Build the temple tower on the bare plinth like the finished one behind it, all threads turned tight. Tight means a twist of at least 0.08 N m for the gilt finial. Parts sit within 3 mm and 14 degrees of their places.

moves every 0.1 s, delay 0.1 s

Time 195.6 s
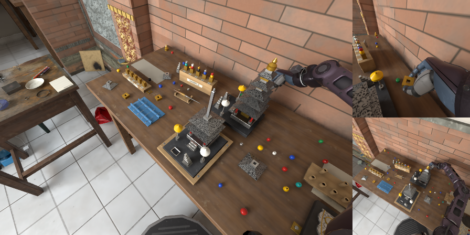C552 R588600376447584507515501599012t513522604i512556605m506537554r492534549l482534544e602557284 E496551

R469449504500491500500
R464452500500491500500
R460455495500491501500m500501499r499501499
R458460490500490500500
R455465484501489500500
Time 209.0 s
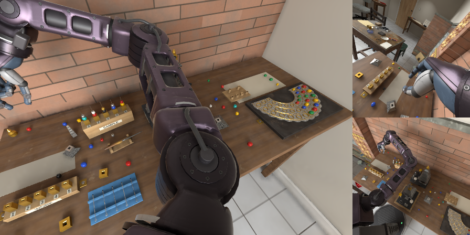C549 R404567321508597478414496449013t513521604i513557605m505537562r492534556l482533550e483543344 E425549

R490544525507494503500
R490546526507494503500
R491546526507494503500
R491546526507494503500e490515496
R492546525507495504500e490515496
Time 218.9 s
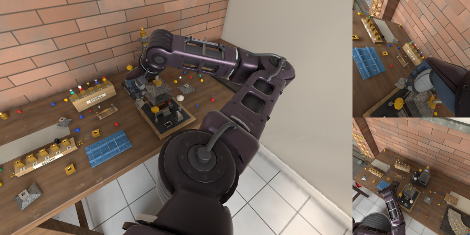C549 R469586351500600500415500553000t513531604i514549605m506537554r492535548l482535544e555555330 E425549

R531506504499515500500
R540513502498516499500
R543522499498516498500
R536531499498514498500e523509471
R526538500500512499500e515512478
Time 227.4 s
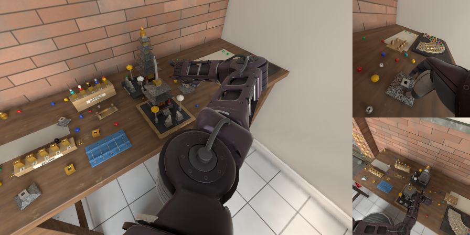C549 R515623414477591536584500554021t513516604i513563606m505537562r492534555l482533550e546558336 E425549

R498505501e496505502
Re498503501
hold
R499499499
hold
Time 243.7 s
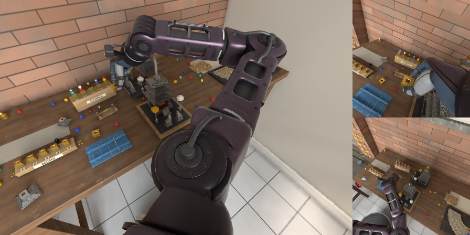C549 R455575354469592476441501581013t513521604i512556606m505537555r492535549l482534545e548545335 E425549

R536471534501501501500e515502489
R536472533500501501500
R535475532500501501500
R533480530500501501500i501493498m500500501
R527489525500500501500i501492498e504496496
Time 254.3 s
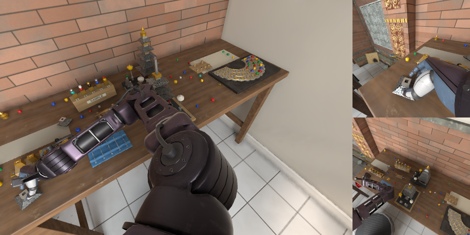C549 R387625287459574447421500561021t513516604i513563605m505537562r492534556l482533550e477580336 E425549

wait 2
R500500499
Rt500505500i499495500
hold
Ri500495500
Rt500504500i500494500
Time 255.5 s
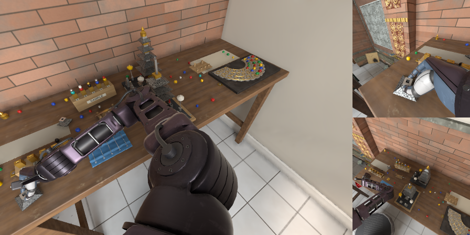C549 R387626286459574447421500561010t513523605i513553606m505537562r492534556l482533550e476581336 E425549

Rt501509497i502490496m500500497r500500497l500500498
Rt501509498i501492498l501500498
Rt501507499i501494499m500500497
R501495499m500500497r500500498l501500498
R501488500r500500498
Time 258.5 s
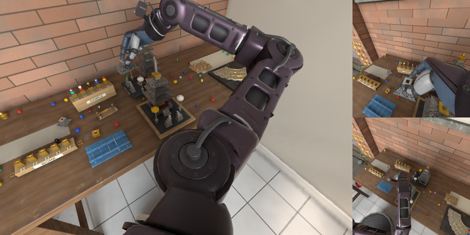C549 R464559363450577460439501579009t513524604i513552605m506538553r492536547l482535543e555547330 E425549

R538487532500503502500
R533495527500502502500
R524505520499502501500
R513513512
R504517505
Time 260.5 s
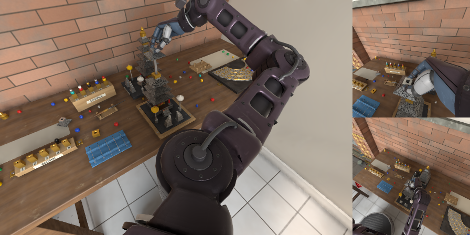C549 R482560380445574462443500582009t513524604i513552605m506538553r492536547l482535543e558551327 E425549

hold
hold
R499500499
R499504499
R499509500
R499513499
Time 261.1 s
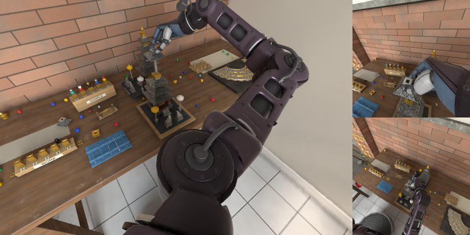C549 R482561380443573463443497582009t513524604i513552605m506538553r492536547l482535543e559552327 E425549

R498516499
R498522499
R498527499
R499526499
R499521499
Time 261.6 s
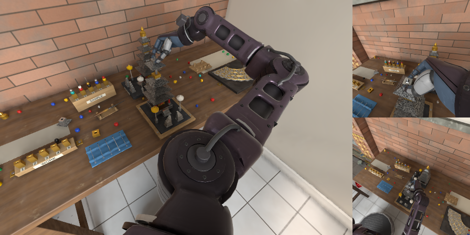C549 R482571380443573463443497582009t513524604i513552605m506538553r492536547l482535543e560555325 E425549

R499516499
R499511499t500510497i502491497
Rt499506498i501494498
Rt499505499i500495499m500499501r500499501l500500501
Ri500495499m500499502
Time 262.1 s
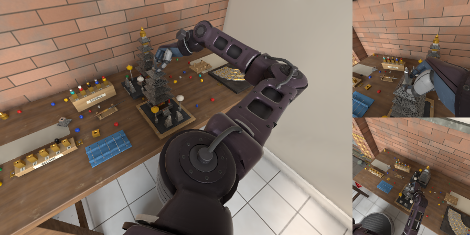C549 R482578380443573463443497582009t513524604i513552605m506538553r492536547l482535543e560557325 E425549

Rr500499502l501500502
hold
Ri501494498m500500501
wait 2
Rt500503499i501497499
Rt500501500i500500501
Rt500498500i499502500
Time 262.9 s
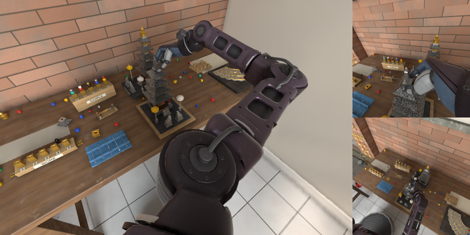C549 R482578380443573463443497582009t513523604i513552605m506537555r492535549l482535545e560557325 E425549

Rt500496500i499504500
Rt500491500i500511499m500500501r500500501l500500501
R499500499t500493500i500509500m500500502r500500502l500499503
Rt500497500r499500503
Ri500501500m500500505l500499503
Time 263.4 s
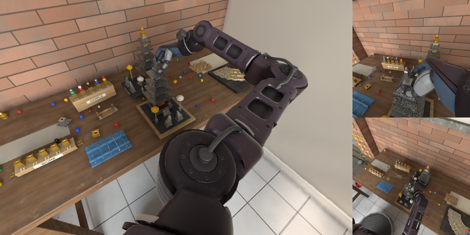C549 R482578380443573463443497582021t513516604i513562605m506537556r492535550l482534546e560557325 E425549

R501497501r500500502l500499502
R505491503m500500504r500500502l500499502
R510484505501499500500t500497500i500503500l500500501
R515478505502497499500
R516473500504494499500r500499501
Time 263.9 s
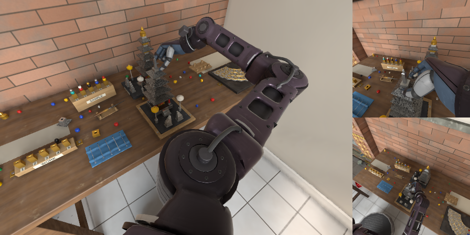C549 R484575382443573463443497582022t513516604i513563605m506537562r491535554l482533550e560557325 E425549

R514469491506490498500
R508471481507486498500e502489499
R501475474506484497500
R489484471506483497500r500500501
R477493471505482496500
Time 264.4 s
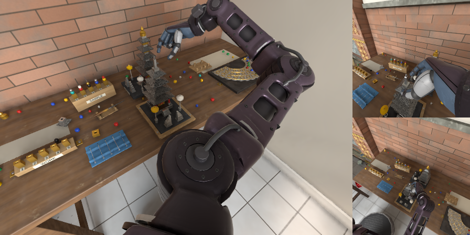C549 R490561375454579460427492568026t513513604i513566605m506537562r491534555l482533550e561552325 E425549

R465503473504481496500
R457511475503481496500
R451518477503481496500
R449522479503481496500e471489521
R448525481503482496500e467491523
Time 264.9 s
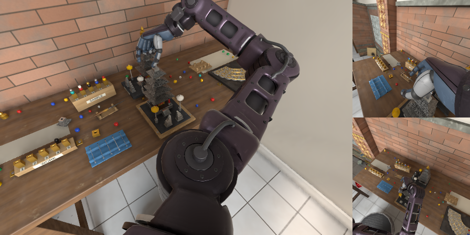C549 R475564364472584454410493543026t513513604i513566605m506537562r492534556l482533550e553551331 E425549

R448527482503482496500
R449527484503483496500
R450530485503483496500
R452532487504483497500
R453534488504482497500
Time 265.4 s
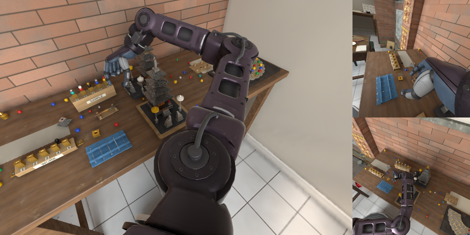C549 R448580355495588453400499510026t513513604i513566605m506537562r492534556l482533550e529550344 E425549

R455536489504483498500
R456539491503483499500
R459542493503484500500
R461544494502483500500
R467545494502484501500
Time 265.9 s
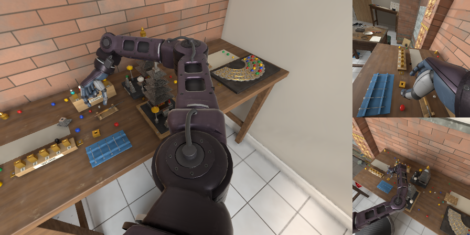C549 R428597351509590458402502482026t513513604i513566605m506537562r492534556l482533550e507554348 E425549

R474546492501484502500
R484540492500487502500
R493529492500492501500
R499516494500496501500
hold
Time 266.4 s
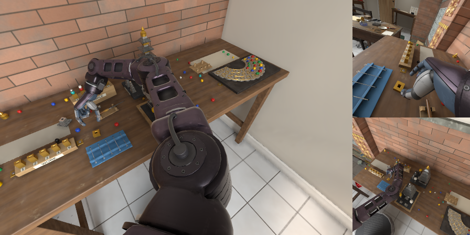C549 R418618348517591461409500460026t513513604i513566605m506537562r492534556l482533550e486564344 E425549

R502501499
hold
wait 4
R501499498
hold
R502499499
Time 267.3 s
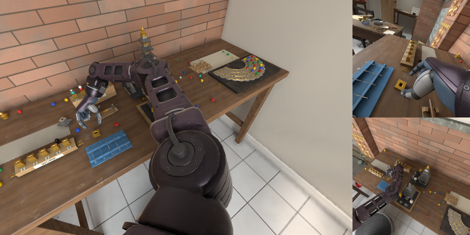C549 R418620347517591462409500458026t513513604i513566605m506537562r492534556l482533550e486565344 E425549

hold
hold
R500499499
R500502498
R501507496
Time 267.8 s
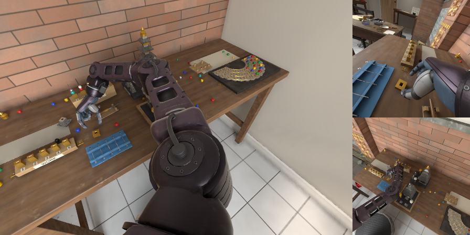C549 R418620347517591462409500458026t513513604i513566605m506537562r492534556l482533550e486565344 E425549

R503513494
R504517492
R504517492
R503513493
R502508495
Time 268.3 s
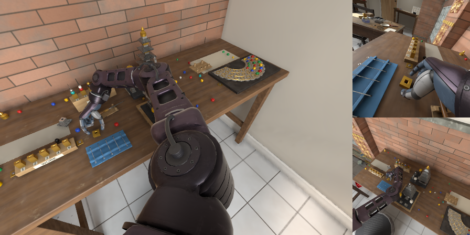C549 R419627345517591462409500458026t513513604i513566605m506537562r492534556l482533550e487567344 E425549

hold
hold
hold
Rt500505500i500495500
hold
Ri500495500
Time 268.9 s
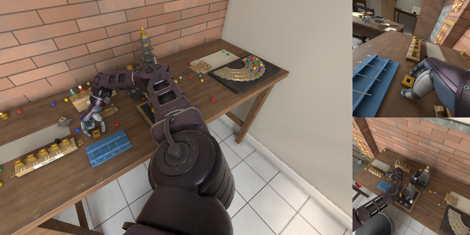C549 R420628344517591462409500458023t513515604i513563606m506537562r492534556l482533550e488568344 E425549

Rt500504500i500494500
Rt500504500i500494500
Rt500504500i500494500
Rt499504500i500494500
Rt500502499i501496499
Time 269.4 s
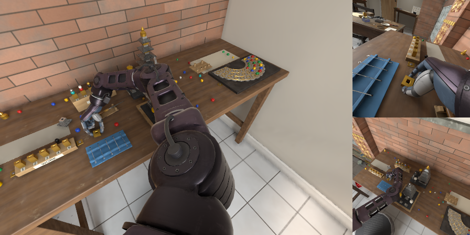C549 R420628344517591462409500458014t513520605i512556606m506537562r492534556l482533550e488568344 E425549

Rt500507498i501492497m500500499r500500498l501500499
Rt501512497i502489496m500500497l501500498
R500496499t501513497i501489497r500500497
R500489499m500500497l500500498e501492502
R502479500501503499500m500500497r500500498l500500498
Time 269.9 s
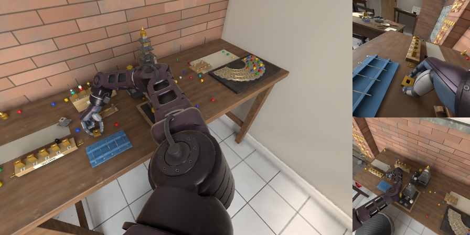C549 R420627344517591462409500458013t513521604i513555605m506537559r492534553l482533548e488567344 E425549

R506470501502508498500r500500498
R511462503503512498500m500500497r500500498l501501498
R518457506504516499500
R523454509504518499500m500500498r500500498l500500498
R528455512503519499500m500500498r500500498l500500498
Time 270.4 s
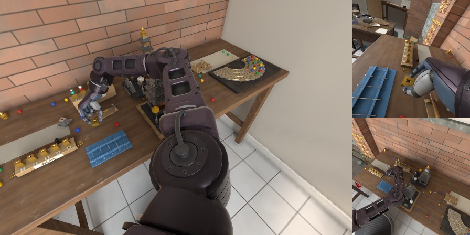C549 R425611346513592463403504476013t513521604i513555605m506537556r492534551l483534545e499559347 E425549

R531456515501520500500
R533459517500520500500m500501498r500501498l500501499
R535461519500520501500
R536463520499519501500
R538464521499519501500e540497489
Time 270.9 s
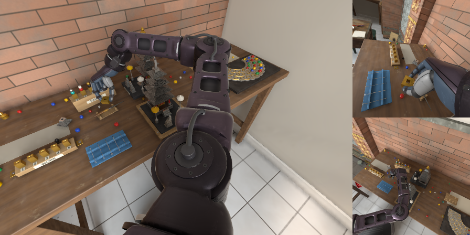C549 R440590355499593463401503510013t513521604i513555605m506538553r492535548l482535543e523551346 E425549

R538466521499519501500
R537467521499519502500
R537468521499519502500
R537469520499519501500
R537470520499520501500
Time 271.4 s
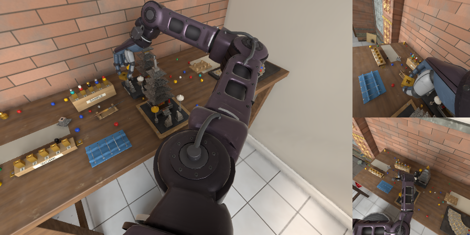C549 R459573366484592464409501542013t513521604i513555605m506538553r492535548l482535543e541549339 E425549

R535471519499520501500
R534473519500519501500e520489486
R532475518500519501500e518486486
R530479516500519501500e517487486
R525487513499517501500e515487486
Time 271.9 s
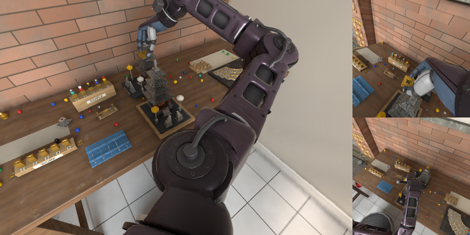C549 R476560376471591471428500570013t513521604i513555605m506538553r492535548l482535543e552544332 E425549

R517497509499515500500e513487487
R509507505499511500500e509493491
R503513502500506500500e506498494
R500513500e503503498
R499507499e501503500
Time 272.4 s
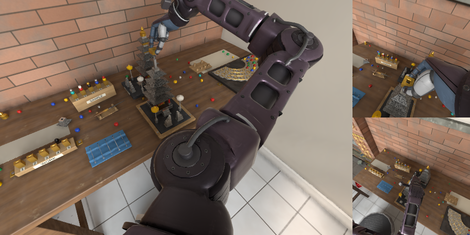C549 R482561380465591476443500582013t513521604i513555605m506538553r492535548l482535543e557540327 E425549

Re500500500
hold
hold
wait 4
R497500499
hold
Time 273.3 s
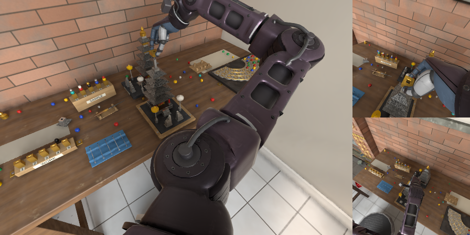C549 R482562380465591476443500582013t513521604i513555605m506538553r492535548l482535543e558540326 E425549

hold
hold
R498502500
R498504501501501500500
Rt502511497r500501499
